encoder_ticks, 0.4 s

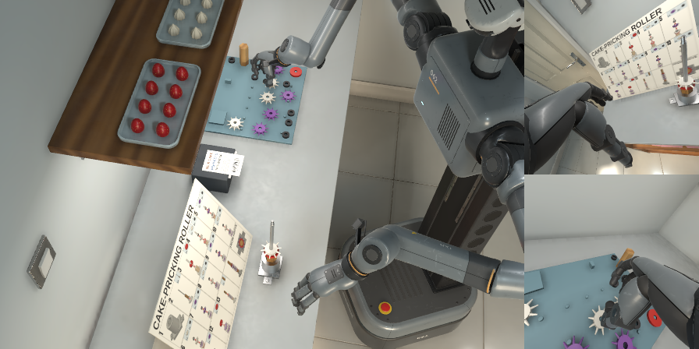R joints 18 100 -68 116 28 -53 149, 435 -524 884, 22 10 -97, 17 -98 -6, 17, tips 17 23 107, 26 70 109, 6 43 75, -13 40 67. L joints 21 93 -35 131 50 -54 61, 530 301 1049, 1 0 -100, -100 0 -1, 96, tips 17 13 122, 29 -106 123, 6 -107 125, -18 -107 121. Torso joints 736. Base. Camera 841 835 2437, -16 -53 -83, -96 28 1
2256,3185,1274,3370,2364,1445,3742,17,17,23,107,26,70,109,6,43,75,-13,40,67,2292,3102,1650,3539,2616,1432,2743,96,17,13,122,29,-106,123,6,-107,125,-18,-107,121,736,0,0,2048

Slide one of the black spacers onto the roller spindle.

2282,3192,1207,3232,2443,1537,3737,17,17,23,107,26,70,109,6,43,75,-13,40,67,2293,3101,1650,3539,2615,1432,2742,96,17,13,122,29,-106,123,6,-107,125,-18,-107,121,736,0,0,2048
